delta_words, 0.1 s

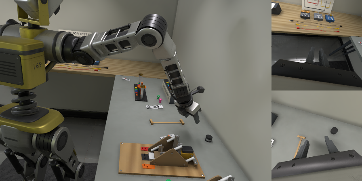R 313 443 828, 48 80 36, 59 1 -81, 54. L -642 282 1335, 15 62 77, 98 0 -19, 17. Base. Camera 535, 4 37 93, 99 -10 0

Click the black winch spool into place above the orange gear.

R right 35 down 21 near 33 tipaway 2 ccw 1 tipright 4 L right 0 B500500500
